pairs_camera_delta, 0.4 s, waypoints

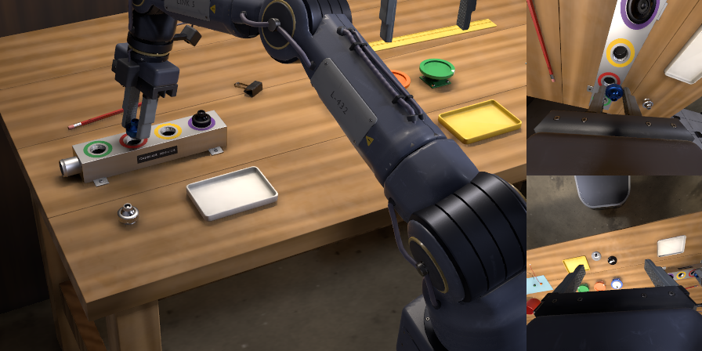R 228 -210 1231, -2 79 61, -94 19 -27, 110. L -202 -80 1400, -21 87 45, 66 47 -59, 31. Camera 876, 2 -79 -61

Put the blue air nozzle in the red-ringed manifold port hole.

R: position x=+0 y=+0 z=+0 | L: position x=-8 y=-2 z=+10 rotation rx=+0.4 ry=-2.6 rz=-1.8 grip=-8
